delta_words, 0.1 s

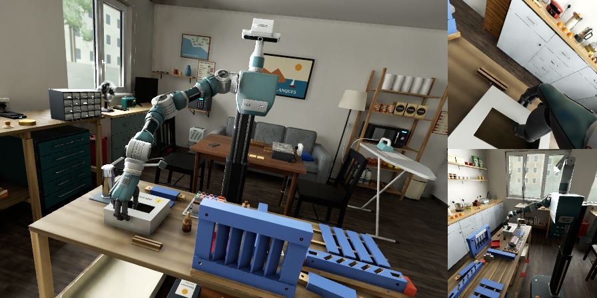R -268 484 669, 4 99 15, -22 16 -96, 36, tips 15 21 124, 24 72 125, 6 72 125, -10 40 66, -21 40 59. Base. Camera 546, 4 29 96, 99 -14 0

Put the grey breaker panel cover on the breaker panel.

R right 0 close 17t501513497i499495499m500496499r500500498l500500498 B500500500
